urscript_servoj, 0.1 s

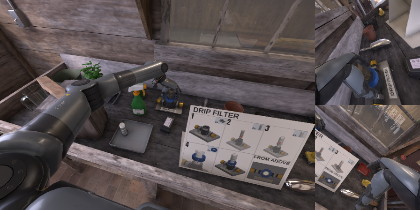R joints -26 63 62 132 85 -95 12, 361 -487 362, 0 0 -100, 100 0 0, 96, tips 17 -13 122, 29 106 123, 6 107 125, -18 107 121. L joints 66 37 -63 60 102 -54 -44, 699 103 88, -1 -1 -100, -38 93 -1, 73, tips 17 -2 124, 28 -91 125, 6 -91 125, -17 -91 121. Torso joints 735. Base. Head 16 47. Camera 126 22 629, 66 19 -73, 28 -96 0
servoj([-0.4554, 1.0935, 1.0889, 2.2999, 1.4800, -1.6602, 0.2176]) # right
rq_move(0) # right
set_thumb([0.017, -0.013, 0.122]) # right
set_index([0.029, 0.106, 0.123]) # right
set_middle([0.006, 0.107, 0.125]) # right
set_ring([-0.018, 0.107, 0.121]) # right
servoj([1.1492, 0.6524, -1.1054, 1.0455, 1.7771, -0.9488, -0.7738]) # left
rq_move(62) # left
set_thumb([0.017, -0.002, 0.124]) # left
set_index([0.028, -0.091, 0.125]) # left
set_middle([0.006, -0.091, 0.125]) # left
set_ring([-0.017, -0.091, 0.121]) # left
set_torso([0.735])
set_base([0.000, 0.000, 0.0000])
set_head([0.2789, 0.8203])

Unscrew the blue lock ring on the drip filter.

servoj([-0.4551, 1.0944, 1.0880, 2.2988, 1.4799, -1.6597, 0.2176]) # right
servoj([1.1500, 0.6529, -1.1112, 1.0496, 1.7692, -0.9434, -0.7676]) # left
rq_move(94) # left
set_thumb([0.017, -0.010, 0.124]) # left
set_index([0.027, -0.083, 0.125]) # left
set_middle([0.006, -0.083, 0.125]) # left
set_ring([-0.016, -0.084, 0.121]) # left
set_base([0.000, 0.000, 0.0004])
